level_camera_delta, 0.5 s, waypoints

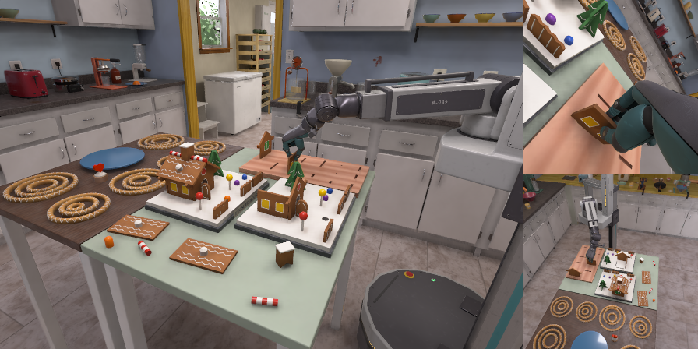R 121 394 1029, 10 98 19, -90 0 44, 3, tips 15 38 122, 24 56 121, 7 56 123, -8 29 69, -16 30 60. Base. Camera 452, 1 41 91, 100 -1 0

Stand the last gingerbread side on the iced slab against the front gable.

R499447494499496499497t501512496i499495499m499493497r500499494l500501498 B500500500
